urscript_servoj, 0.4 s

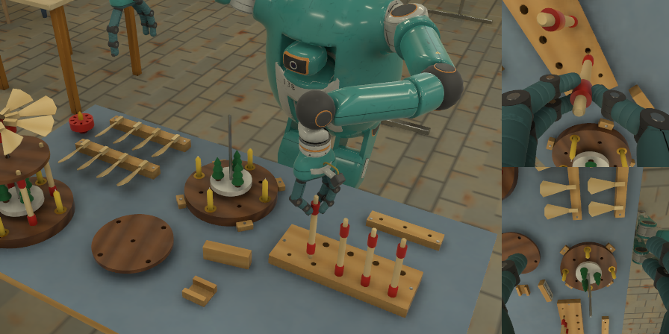R joints 116 82 -67 92 -68 109 39, 470 -310 1141, -1 4 -100, -100 -5 0, 115, tips 0 -67 146, 12 65 146, -12 65 147. L joints 97 57 -65 72 -90 99 9, 586 255 948, -5 4 -100, 88 -47 -6, 8, tips 0 13 144, 12 -13 146, -12 -12 146. Torso joints 439. Base. Camera 1420 624 1709, -68 -43 -59, -53 85 0
servoj([2.0239, 1.4372, -1.1607, 1.6111, -1.1910, 1.9105, 0.6828]) # right
rq_move(23) # right
set_thumb([0.000, -0.067, 0.146]) # right
set_index([0.012, 0.065, 0.146]) # right
set_middle([-0.012, 0.065, 0.147]) # right
servoj([1.6937, 0.9928, -1.1333, 1.2607, -1.5731, 1.7201, 0.1489]) # left
rq_move(239) # left
set_thumb([0.000, 0.013, 0.144]) # left
set_index([0.012, -0.013, 0.146]) # left
set_middle([-0.012, -0.012, 0.146]) # left
set_torso([0.439])
set_base([0.000, 0.000, 0.0000])

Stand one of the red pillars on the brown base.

rq_move(21) # right
set_thumb([0.000, -0.068, 0.146]) # right
set_middle([-0.012, 0.065, 0.146]) # right
servoj([1.7669, 0.9095, -1.1178, 1.3728, -1.5390, 1.7802, 0.2036]) # left
rq_move(255) # left
set_thumb([0.000, -0.002, 0.138]) # left
set_index([0.012, 0.000, 0.141]) # left
set_middle([-0.012, 0.000, 0.141]) # left
set_base([0.000, 0.000, -0.0003])
